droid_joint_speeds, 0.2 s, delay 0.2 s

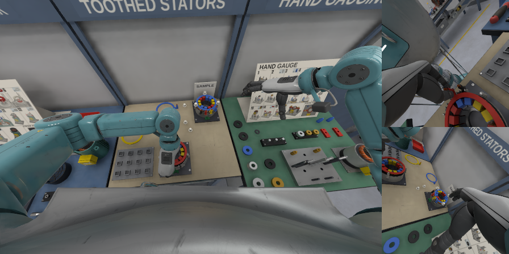R joints 28 53 -11 125 71 -85 -4, 409 -255 255, 0 0 -100, 70 71 0, 96, tips 15 -30 112, 21 123 113, 4 124 114. L joints 58 25 -86 114 88 -96 -95, 227 83 99, 7 -2 -100, 99 -7 7, 1, tips 15 -34 124, 16 -55 126, 7 -45 63. Torso joints 391. Base. Camera 110 0 611, 51 0 -86, 0 -100 0

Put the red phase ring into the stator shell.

[-0.01, 0.00, 0.01, 0.00, 0.00, 0.00, 0.00, 0.00, 0.000, 0.000, 0.000, 0.000, 0.000, 0.000, 0.000, 0.000, 0.000, 0.00, 0.00, 0.00, 0.00, -0.01, 0.00, 0.00, 1.00, 0.006, -0.002, -0.003, 0.000, 0.000, 0.000, 0.000, 0.000, 0.000, 0.000, 0.000, 0.000, 0.00]
